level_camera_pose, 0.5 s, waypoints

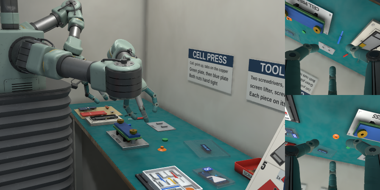R 14 341 1223, 36 93 8, -8 -5 100, 70, tips 0 -43 146, 37 21 146, -37 22 147. L -161 340 1507, 58 81 0, -78 56 29, 70, tips 0 43 146, 37 -22 147, -37 -21 146. Base. Camera 1290, 0 22 98, 100 -1 0
R503585556536593508492495600070t500500500i500500500m500500500 L460585627558581500422556529070t500500500i500500500m500500500 B500500500

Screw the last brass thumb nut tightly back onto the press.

done
